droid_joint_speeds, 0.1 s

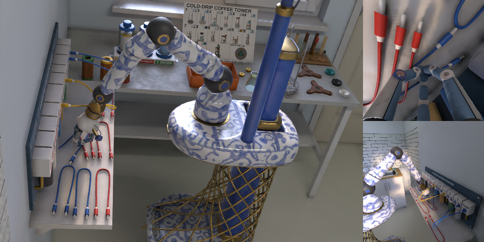R joints -17 45 -11 109 30 7 -18, 579 65 27, 35 0 -94, 94 -1 35, 0, tips 0 -6 147, 6 4 147, -6 4 147. Torso joints 562. Base. Camera 508 1518 1253, -17 -79 -59, -98 11 14

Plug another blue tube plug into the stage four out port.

[-0.52, 0.00, -0.57, -0.20, 0.07, 0.58, 0.49, 0.98, 0.000, -0.080, 0.015, 0.075, 0.045, 0.025, -0.075, 0.045, 0.025, -0.001, 0.000, 0.000, 0.00]
